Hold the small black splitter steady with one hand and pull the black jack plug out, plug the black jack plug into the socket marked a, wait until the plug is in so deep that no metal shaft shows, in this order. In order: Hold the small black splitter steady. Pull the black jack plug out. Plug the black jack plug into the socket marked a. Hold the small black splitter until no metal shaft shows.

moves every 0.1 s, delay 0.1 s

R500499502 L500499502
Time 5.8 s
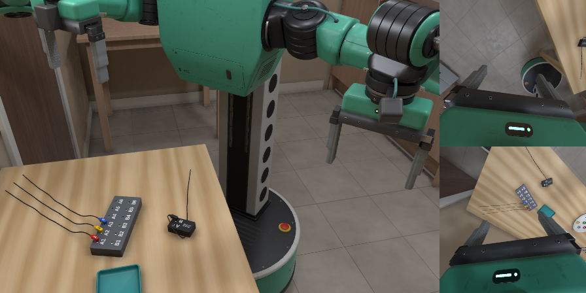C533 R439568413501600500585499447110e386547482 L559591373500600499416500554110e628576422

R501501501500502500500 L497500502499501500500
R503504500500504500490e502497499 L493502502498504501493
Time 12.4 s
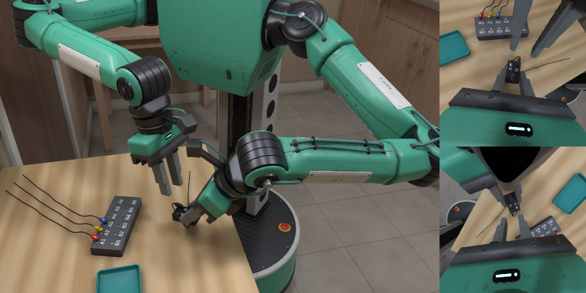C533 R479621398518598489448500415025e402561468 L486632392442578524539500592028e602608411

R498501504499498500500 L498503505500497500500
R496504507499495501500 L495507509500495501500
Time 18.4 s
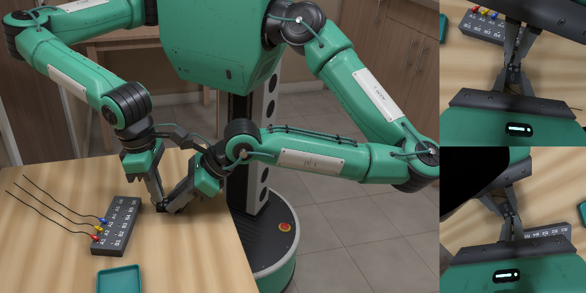C533 R470636409520598497487499401006e392570474 L474641411431572497496500600028e603619417

R499505501
R500506501
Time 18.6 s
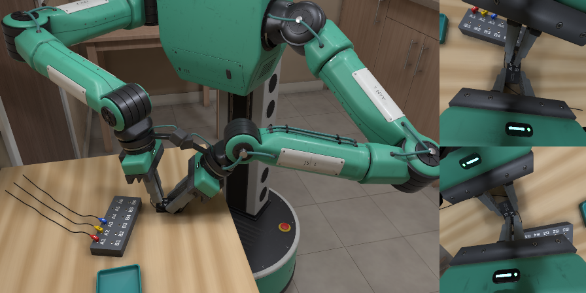C533 R469637409521598497487499401006e391571474 L474641411431572497496500600028e603619417

R500508501
R500509501
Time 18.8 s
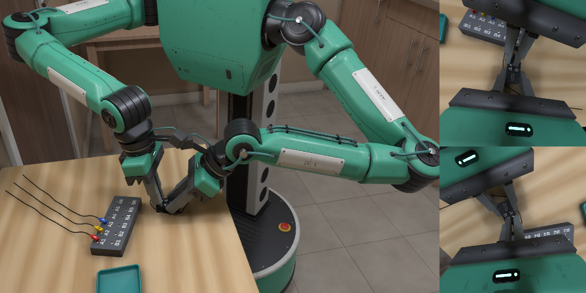C533 R469638409521598496487499401006e391572474 L474641411431572497496500600028e603619417

R500510501
R500509501
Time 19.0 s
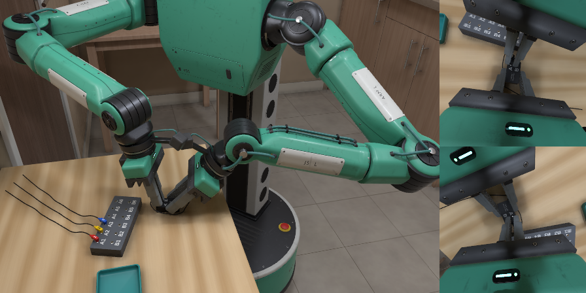C533 R469639409521598496487499401006e391572474 L474641411431572497496500600028e603619417

R500508501
R500504501
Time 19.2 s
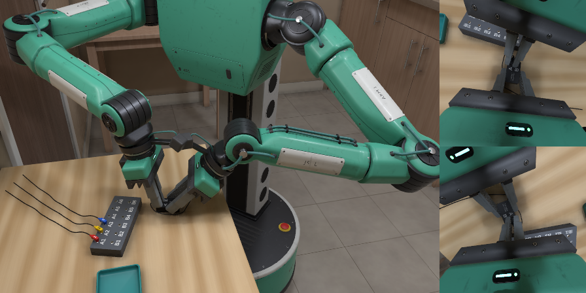C533 R469640409521598496487499401006e391573474 L474641411431572497496500600028e603619417

R500499501
R500498501
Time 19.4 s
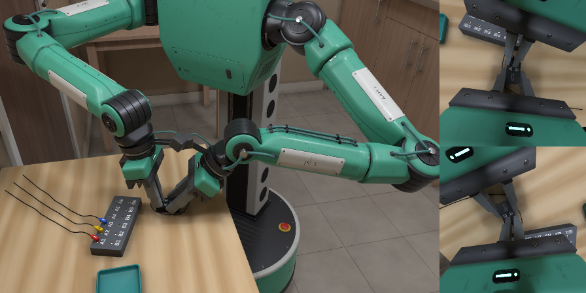C533 R469640409521598496487499401006e391573474 L474641411431572497496500600028e603619417

hold
hold
